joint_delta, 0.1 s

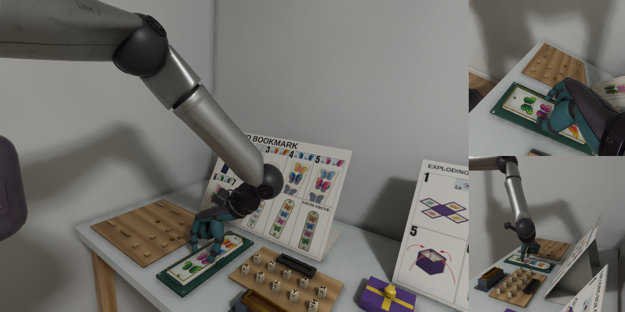R joints 3 91 -40 70 -90 -80 45, 506 -100 33, -22 12 -97, 41 91 2, 26, tips 15 18 124, 15 74 125, 6 45 63, -10 43 56, -22 42 51. Torso joints 872. Base. Camera -6 -306 423, 93 25 -26, 27 -96 4

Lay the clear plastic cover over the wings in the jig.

R499504502499504507496485t500505499i500496499m500499502r500500502l501499502 B500500500
